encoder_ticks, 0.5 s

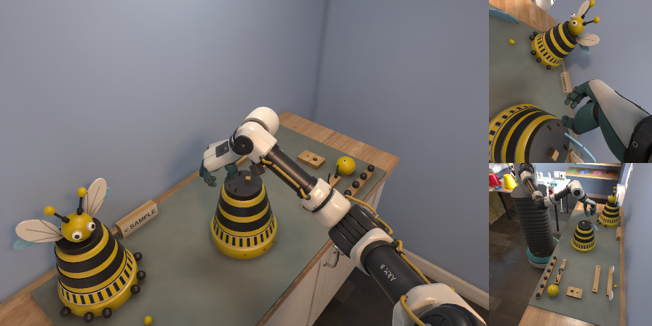R joints 36 56 83 59 -84 -37, 510 -571 278, 10 -27 -96, 90 44 -3, 22, tips 15 29 124, 24 65 125, 6 65 125, -10 40 66, -21 39 60. Torso joints 443. Base. Camera 187 83 928, 28 -72 -63, -94 -35 -1
2458,2689,2997,2722,1094,1630,22,15,29,124,24,65,125,6,65,125,-10,40,66,-21,39,60,443,0,0,2048

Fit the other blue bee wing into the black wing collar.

2410,2556,3136,2683,1017,1572,22,15,29,124,24,66,125,6,65,125,-10,40,66,-21,39,59,443,0,0,2048
